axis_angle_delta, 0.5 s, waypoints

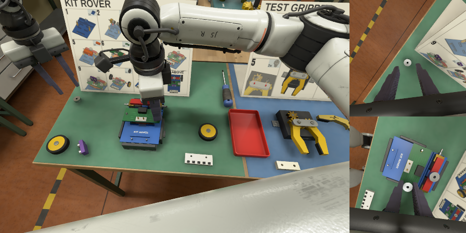R 421 -17 82, 0 -1 -100, 100 -5 0, 23. L 590 262 79, 0 0 -100, 49 -87 0, 43. Base. Head -11 56. Camera 139 -14 469, 55 -11 -83, -20 -98 0

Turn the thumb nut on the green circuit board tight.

right position: 0.0 0.0 -0.2; rotation: 0.00 0.00 -1.00 61.3; gripper: 0.0
left position: 0.0 0.0 0.0
base: 0.0 0.0 0.0
